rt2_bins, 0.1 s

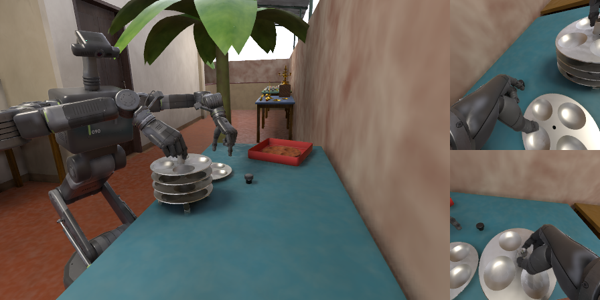R 590 -6 164, 0 42 -91, 100 0 0, 9, tips 16 30 124, 15 62 125, 6 45 62, -10 43 56, -22 42 51. L 568 242 111, -4 -20 -98, -98 18 0, 56, tips 15 2 124, 15 -95 126, 6 -44 74, -10 -40 66, -21 -40 59. Base. Camera 1155 -502 407, -58 76 -30, 80 60 -3

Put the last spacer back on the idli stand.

0 128 128 128 128 128 128 229 128 126 128 128 130 128 128 128 128 128 128 128 128 128 128 124 142 116 128 128 121 106 128 128 128 128 128 128 128 128 128 128 128 128 128 128 128 128 128 128
